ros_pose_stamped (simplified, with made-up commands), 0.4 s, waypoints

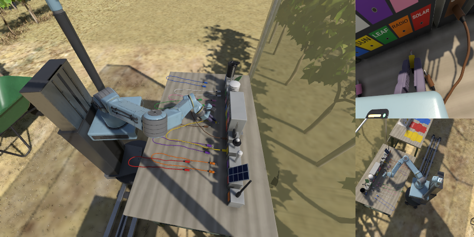R 664 -52 45, 72 -29 -63, -38 -93 0, 10. Camera 492 -643 812, -4 63 -77, 100 0 -6
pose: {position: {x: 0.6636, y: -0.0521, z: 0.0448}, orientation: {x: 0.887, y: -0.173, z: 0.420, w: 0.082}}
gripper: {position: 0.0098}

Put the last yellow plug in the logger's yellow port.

pose: {position: {x: 0.6985, y: 0.0086, z: 0.0523}, orientation: {x: 0.898, y: -0.080, z: 0.430, w: 0.040}}
gripper: {position: 0.0000}
